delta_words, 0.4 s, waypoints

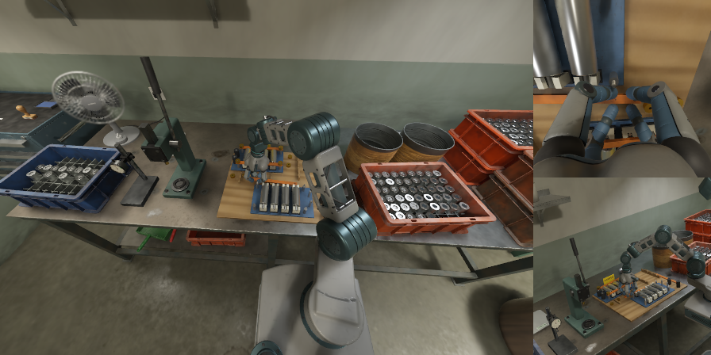R -53 672 557, -10 100 0, -65 -7 76, 27, tips 0 -23 157, 22 0 157, 0 23 158, -23 0 157. Base. Head 4 50. Camera 1544, 0 77 64, 100 0 0

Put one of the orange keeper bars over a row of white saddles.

R right 0 tipaway 0 close 11t500505500i495500500m500494500r505500500 B500500500
